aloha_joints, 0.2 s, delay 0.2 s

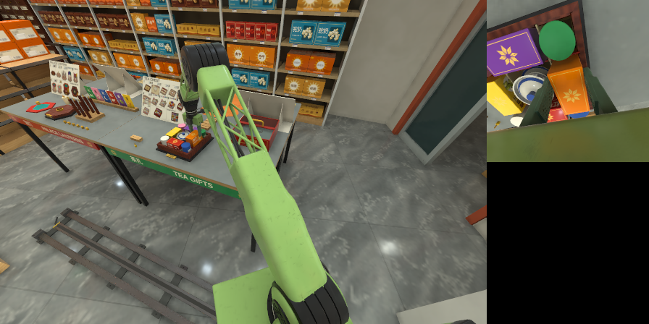R joints -12 53 74 0 53 53, 1014 195 89, 0 0 -100, -66 -75 0, 51. Torso joints 619. Base. Head -16 43. Camera 19 172 746, 70 -20 -69, -28 -96 0
[-0.202, 0.930, 1.296, -0.002, 0.917, 0.926, 0.49, 0.619, 0.000, 0.000, 0.000, -0.280, 0.757]

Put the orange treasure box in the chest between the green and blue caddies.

[-0.202, 0.939, 1.300, -0.001, 0.905, 0.925, 0.47, 0.620, 0.000, 0.000, 0.000, -0.280, 0.757]
